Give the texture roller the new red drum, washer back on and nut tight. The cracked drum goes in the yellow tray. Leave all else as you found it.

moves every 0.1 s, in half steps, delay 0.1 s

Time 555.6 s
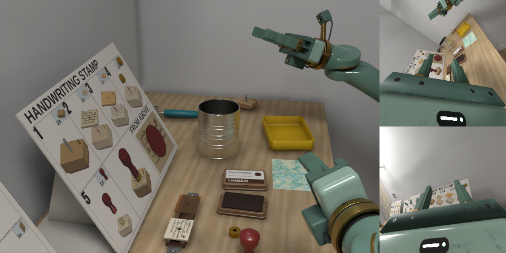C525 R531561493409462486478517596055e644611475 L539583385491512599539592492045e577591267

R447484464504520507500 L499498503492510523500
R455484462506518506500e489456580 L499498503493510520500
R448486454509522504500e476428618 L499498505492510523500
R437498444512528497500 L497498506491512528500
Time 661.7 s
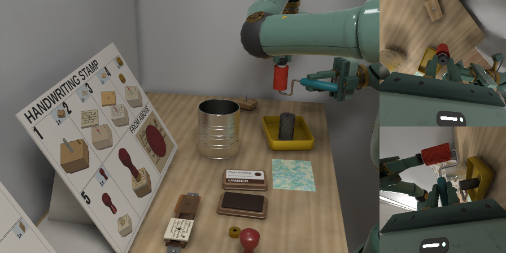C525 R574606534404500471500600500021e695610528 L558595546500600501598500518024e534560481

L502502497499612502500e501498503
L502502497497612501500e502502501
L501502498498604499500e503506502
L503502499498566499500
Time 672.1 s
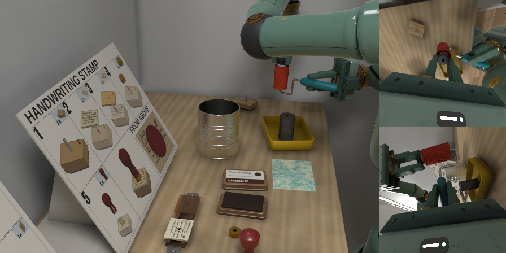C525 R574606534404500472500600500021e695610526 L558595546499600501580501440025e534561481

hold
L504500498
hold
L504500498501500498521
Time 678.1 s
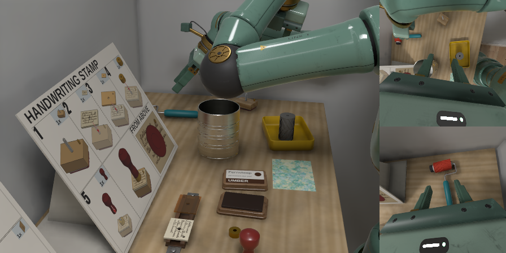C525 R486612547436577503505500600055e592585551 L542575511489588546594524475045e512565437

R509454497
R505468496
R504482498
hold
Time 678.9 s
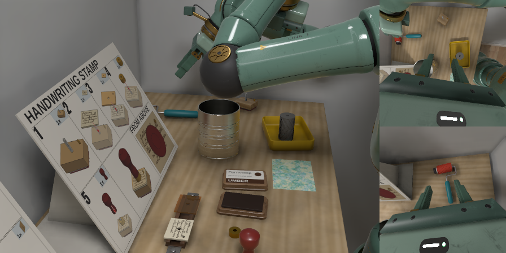C525 R488603547436577503505500600055e591584552 L542575511489588546594524475045e512564437

hold
hold
hold
hold
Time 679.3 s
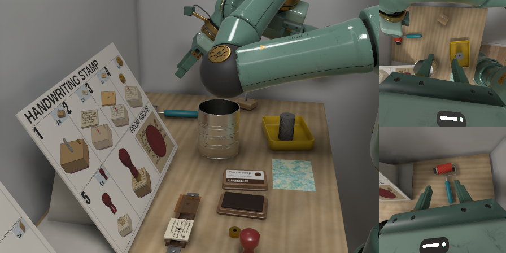C525 R488603547436577503505500600055e591584552 L542575511489588546594524475045e512564437

done
